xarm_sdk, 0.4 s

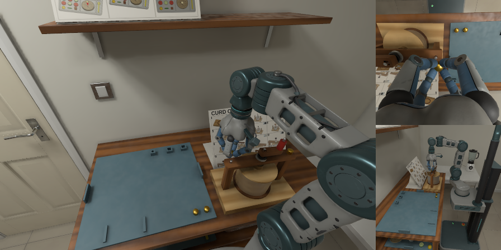R 391 -101 266, 0 0 -100, 72 69 0, 15, tips 0 -16 156, 17 0 156, 0 19 157, -17 0 156. Base. Head -13 38. Camera 24 143 706, 77 -18 -62, -23 -97 0
arm.set_servo_cartesian([390.8, -101.4, 265.5, 179.8, 0.0, 133.6])
arm.set_gripper_position(81)
arm.move_thumb(0.0, -15.7, 156.4)
arm.move_index(17.0, 0.0, 156.3)
arm.move_middle(0.0, 18.7, 157.1)
arm.move_ring(-17.4, 0.0, 156.4)
base.move(0.0, 0.0, 0.0)
head.move(-13.1, 38.0)

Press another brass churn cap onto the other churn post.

arm.set_servo_cartesian([400.4, -109.2, 252.2, 179.8, 0.0, 133.5])
arm.set_gripper_position(5)
arm.move_thumb(0.0, 2.7, 145.6)
arm.move_index(-9.7, 0.0, 139.3)
arm.move_middle(0.0, -11.1, 138.8)
arm.move_ring(9.2, 0.0, 139.4)
head.move(-12.9, 38.0)
